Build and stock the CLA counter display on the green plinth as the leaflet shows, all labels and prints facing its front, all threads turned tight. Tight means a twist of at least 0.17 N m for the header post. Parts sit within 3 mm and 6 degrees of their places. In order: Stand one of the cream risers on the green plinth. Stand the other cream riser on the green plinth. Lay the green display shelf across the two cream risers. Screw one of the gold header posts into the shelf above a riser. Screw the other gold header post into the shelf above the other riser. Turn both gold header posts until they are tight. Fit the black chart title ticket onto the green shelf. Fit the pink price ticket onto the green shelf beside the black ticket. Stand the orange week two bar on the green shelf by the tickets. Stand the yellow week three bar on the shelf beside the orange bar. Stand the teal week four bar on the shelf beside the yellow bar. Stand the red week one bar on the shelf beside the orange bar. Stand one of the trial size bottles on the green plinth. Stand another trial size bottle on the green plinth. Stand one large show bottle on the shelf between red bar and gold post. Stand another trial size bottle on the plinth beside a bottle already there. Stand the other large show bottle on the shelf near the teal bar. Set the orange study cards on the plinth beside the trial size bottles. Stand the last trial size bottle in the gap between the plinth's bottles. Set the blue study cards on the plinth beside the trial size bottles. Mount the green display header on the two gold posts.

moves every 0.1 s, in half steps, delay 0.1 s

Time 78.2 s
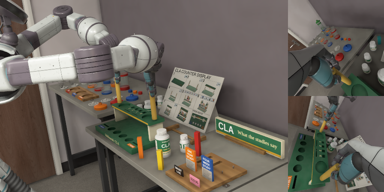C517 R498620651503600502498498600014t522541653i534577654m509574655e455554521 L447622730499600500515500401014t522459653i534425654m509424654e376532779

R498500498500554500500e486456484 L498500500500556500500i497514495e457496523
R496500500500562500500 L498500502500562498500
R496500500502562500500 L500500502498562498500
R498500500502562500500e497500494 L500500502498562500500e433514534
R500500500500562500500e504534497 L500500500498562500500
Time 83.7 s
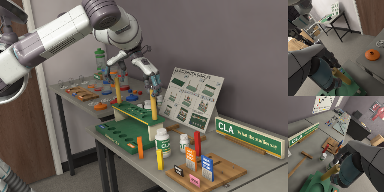C517 R497620652500600499567499426035t521531653i534587654m509587654e458516572 L448622730500600500592500539035t521470653i534415654m508415654e378542781

R499498496502390498500i500498500e481486393 L500498500498390498500m501501500e420510542
R499500494502392500500m500499500 L498500500498390498500e408510545
R499498496502392500500 L500498500498390498500
R499500496502392500500e479524378 L500498500496392498500e393510537
R500502496502398500500 L500500502496398498500
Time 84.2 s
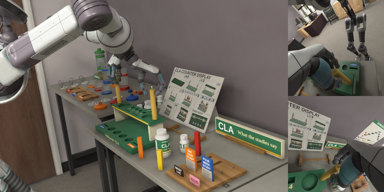C517 R497620651501600498599500512033t521531653i534585654m509585654e454516545 L448622730499600501520499598034t521469653i534415654m509416654e356544791

R500498496504406500500e477524406 L500498502496404498500e398504526
R502500496504418500500e480518431 L498500500496416498500
R502500498504432500500e480492463 L500496500499432496500
R502502498504444502500 L500498500498444498500
R504498500502448502500 L502498500498446498500
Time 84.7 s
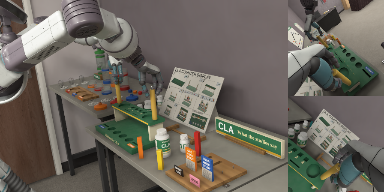C517 R497619650502600499569500572033t521531653i534585654m509585654e449517532 L448622730499600500454499589034t521469653i534415654m509416654e338544796

R504500500502448500500e506548465 L500502500498446498500e455492503
R504500500502448500500e516586456 L500500498500448498500
R502502496502448502500e518610452 L500498498500448498500e468494502
R502500496502448502500e519612462 L500498496500448498500e467512506
R502502498502446502500e519604478 L500500500500446498500e475528507
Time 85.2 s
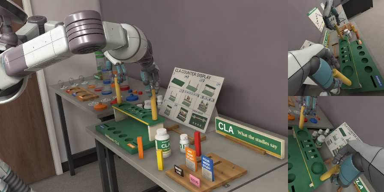C517 R498619650502600499530500596033t521531653i534585654m509585654e452536523 L448622730499600500419500558033t521469653i534415654m509416654e329543796

R502502500502442502500 L500502502500442498500e481538508
R502500502500440502500 L500500502502438498500e491538507
R502502500500438502500 L500500500502436498500e501536506
R502500500500432502500 L502498500502432498500e516532504
R502504500500424502500 L500502500500426500500
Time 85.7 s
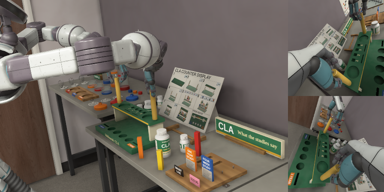C517 R498619650502600500476500597033t521531653i534585654m509585654e457552526 L447622730499600500400499507033t521469653i534415654m509416654e328552798

R504502502498418502500e534532571 L500500500500420500500
R503500504498414502500 L502498498502412500500
R501500504498408502500e534516597 L502500500504406500500
R500508502496402501500 L500504500504400502500
R501500504496396500500e528498612 L502498498504396500500
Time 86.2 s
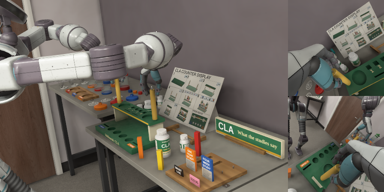C517 R498620651502600502414500552033t521531653i534585654m509585654e465560546 L447622730500600498425499434033t521469653i534415654m509416654e346547795

R500500504496392500500e522480614 L500500498504392502500
R499500506496392500500e516476611 L500500500503392504500
R498500504494392499500e510468600 L500502498503392504500e618460442
R498500504494396499500e501438591 L500500498503396504500e600436438
R498498502494430499500e496436564 L500496498503430504500e564446456
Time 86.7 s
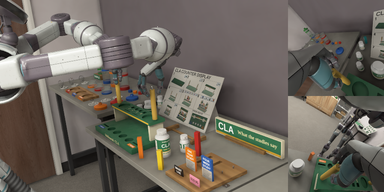C517 R498620652500600502408501461033t521531653i534585654m509585654e469552570 L448623730501600499510499400033t521469653i534415654m509416654e374538782

R498494500496470500500 L498494498501470504500
hold
hold
R502500500498500498500
hold
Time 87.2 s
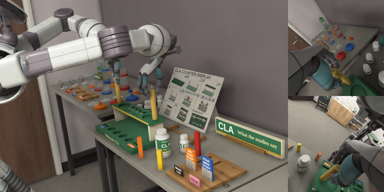C517 R497619652500600501414501449033t521531653i534585654m509585654e468548574 L447622730500600499523499403033t521469653i534415654m509416654e377535780

R500500500t500501500i500497500m500497500 Lt500497500i500503500m500503500
Rt500503500i500495500m500495500 Lt500495500i500505500m500505500
Lt500495500
Rt500503500i500495500m500495500 Lt500495500i500505500m500505500
Rt500503500i500495500m500495500 Lt500496500i500505500m500505500
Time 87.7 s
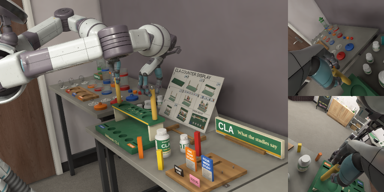C517 R497619652501600500414501449025t522534653i534579655m509580654e468548574 L447622730499600499523500403023t522464653i534421655m509421654e378535780

Ri500495500m500495500 Lt500496500i500505500m500505500
Rt500503500i500495500m500495500 Lt500501500i500505500m499500500
Rt500503501i499500500m500495500 Li499503500
Rt500502499i499498499m500499499 Lt501489497i499504499m499505498
Rt501513496i499493497m499495497 Lt502479494i498507497m500510496
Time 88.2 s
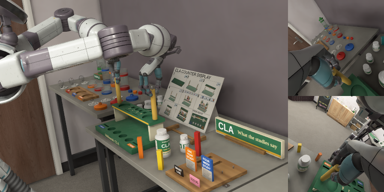C517 R497619652501600500414501449018t522537653i534575655m509574654e468548574 L447622730499600499523500403016t522461653i534425655m508425654e378535780

Rt502519494i498489497m499491496 Lt501484496i499505498m500507498
Lt501484495i499507497m500507497
R500500500500520500500t502518495i498489497 L500500500500518500500t501482495i498509497m499509497
R502500500500558500500t502519494m500492496e500504468 L500500502500558500500t502481494i498510497m499509496e461496523
R502500496502592500500t502521494i498488496m500491496e497504439 L500500502500594500500
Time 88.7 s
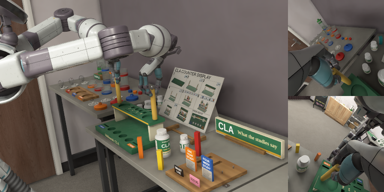C517 R498620652501600500407501464014t521539652i534574655m509573654e468548572 L448622730499600499506499400015t522460653i533425654m508425654e375535781

R502500496502606500500t503523492i498487495m499489495 L498500500500608498500t501479493m500509496
R500500496502608500500t503526491i498486495m499488495e488502402 L498500498498610498500t502477492i498511496m500511496e385520552
R500500498502608500500e481494395 L498502500498610498500t502474491i498513495m500512495
R500500496502608500500t503526491e474488388 L498500502498608498500t502473490i498514495m500513495
R500500496504602500500e469486391 L498500502498602498500i498513495
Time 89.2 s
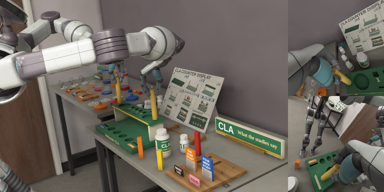C517 R498620651501600499416502554014t521539653i534573654m509572654e465547549 L447622730498600501422499437014t522460653i534426654m509425654e348539793

R499500496504594500500e466480401 L500500502496596498500m499513494
R499500496504586500500 L500500500496588498500
R498500498504580500500e466464431 L500500502496580498500
R498500498502574498500 L500500502496574498500
R498500498502570498500e466440462 L502500502496570500500e469516504
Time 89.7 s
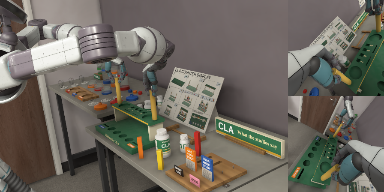C517 R498620651501600499475501597014t521539653i535573654m509572654e457539531 L447622730499600501400499508013t522459653i534426654m508425654e328548797

R498500500502568498500 L502500500496568500500
R498500500502564498500e468412498 L502500500496566500500e496526503
R498500500500554498500 L502500500498556500500
R498502500500544500500 L502500502498544500500e509526505
R498502500500538500500 L502500500498536500500e512526503
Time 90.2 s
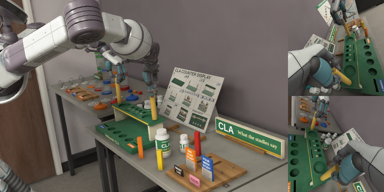C517 R498620651501600500526500597013t521539652i535573654m509572654e450519531 L447622730500600501418500557013t522459653i534426654m508425654e328552798

R498502498500536500500e484448528 L500500500498534502500e514528502
R498502498498534498500e475416555 L500500500498534502500
R500502498500534500500e477426552 L502500500498536500500
R498502500498536500500e483450536 L502500500500536500500
R496502500498538500500e497490512 L500500500500538500500
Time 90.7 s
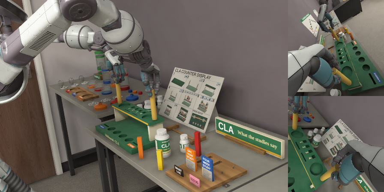C517 R498619651501600500554499584013t521539652i535574654m509572654e445504541 L447622730501600500439500579013t522459653i534426654m508425654e332556798

R498500498498538498500e502504498 L502500498500538502500
R500502498500538498500e510526483 L502500498500538502500
R502500500500538500500e517540478 L500500498500538502500
R500500500500544500500e521550478 L500500500500544502500t501474490
R500500502500562500500e532568486 L500500500500562502500
